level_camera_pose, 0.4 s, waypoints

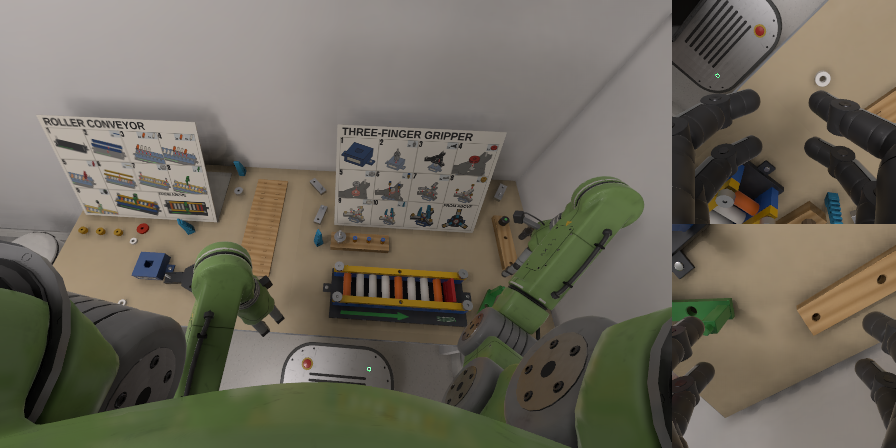R 460 677 260, 0 100 -1, 58 1 81, 105, tips 18 -61 147, 18 60 147, -18 61 147, -18 -61 147. L -166 657 130, -1 100 0, -66 0 75, 31, tips 18 24 146, 18 -24 146, -18 -23 146, -18 23 146. Base. Camera 796, 0 89 47, 100 0 0
R615669315500600499558501581105t500500500i500500500m500500500r500500500 L459664283499600500434500575031t500500500i500500500m500500500r500500500 B500500500

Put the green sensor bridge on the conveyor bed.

R614668313500600500558500581106 L458664280500600501434499575031 B419524500
